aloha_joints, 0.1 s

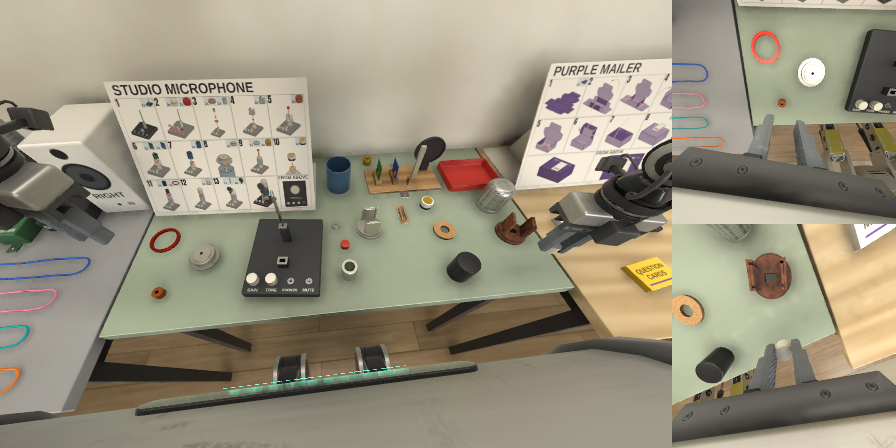R joints 69 102 -85 119 -94 74 -147, 281 -451 96, 0 -1 -100, -25 -97 1, 21. L joints 54 81 -45 125 92 -101 27, 330 340 192, 0 0 -100, -26 -97 0, 28. Torso joints 373. Base. Head -6 55. Camera 111 -8 476, 57 -6 -82, -11 -99 0
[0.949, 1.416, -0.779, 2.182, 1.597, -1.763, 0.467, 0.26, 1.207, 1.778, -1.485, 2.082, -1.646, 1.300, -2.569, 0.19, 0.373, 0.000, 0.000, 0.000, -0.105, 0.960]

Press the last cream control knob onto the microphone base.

[0.949, 1.416, -0.779, 2.182, 1.598, -1.763, 0.467, 0.26, 1.189, 1.697, -1.449, 2.236, -1.696, 1.339, -2.350, 0.00, 0.373, 0.000, 0.000, 0.000, -0.105, 0.960]
